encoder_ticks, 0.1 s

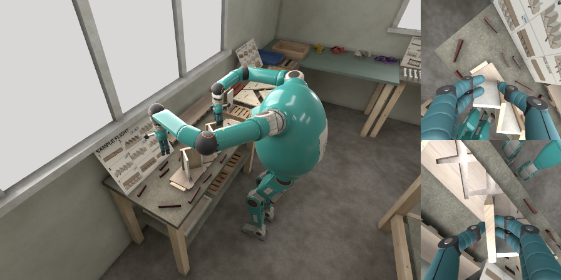R joints 95 27 -69 98 86 -92 -51, 398 48 180, 0 1 -100, -78 63 1, 9, tips 0 -14 145, 12 12 146, -12 12 146. L joints 77 91 -59 88 -81 92 -20, 466 474 251, -1 1 -100, 80 -60 -1, 22, tips 0 20 145, 12 -19 146, -12 -19 146. Torso joints 464. Base. Camera -186 1093 1064, 39 -65 -65, -86 -51 -1
3132,2357,1258,3164,3021,996,1468,9,0,-14,145,12,12,146,-12,12,146,2926,3082,1379,3046,1122,3099,1823,22,0,20,145,12,-19,146,-12,-19,146,464,0,0,2048

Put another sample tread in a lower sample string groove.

3130,2357,1257,3164,3019,998,1468,10,0,-16,145,12,13,146,-12,13,146,2927,3082,1379,3045,1122,3099,1822,22,0,20,145,12,-19,146,-12,-19,146,464,0,0,2048
